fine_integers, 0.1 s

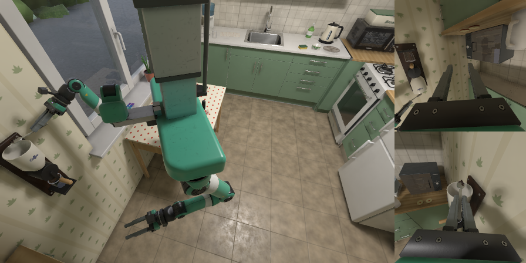R 595 -176 628, 74 55 -39, 59 -80 0, 8. L 318 228 285, 99 8 -10, -8 100 0, 38. Base. Camera 69 498 1174, -18 -64 -75, -96 27 0
59542,-17632,62789,-22420,-7397,-14941,771,31820,22810,28527,-708,16710,626,3771,0,0,0

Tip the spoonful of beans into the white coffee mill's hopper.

60250,-17058,62331,-22414,-7428,-14987,5,31823,22809,28528,-708,16710,626,3771,5,18,1
